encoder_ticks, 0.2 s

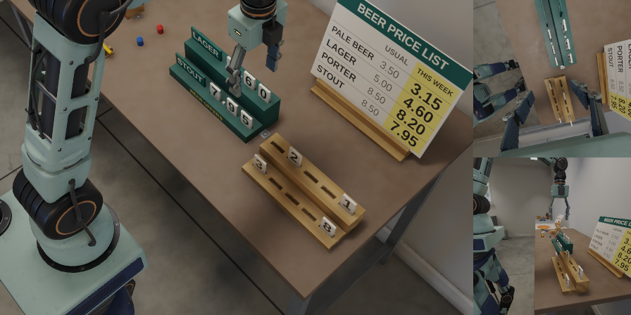R joints 1 15 4 102 -1 62 -87, 484 19 280, 0 0 -100, 100 0 0, 90. Torso joints 438. Base. Camera -56 -502 1145, 37 39 -84, 74 -67 1
2056,2220,2089,3213,2036,2756,1062,90,438,0,0,2048

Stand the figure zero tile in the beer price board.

done
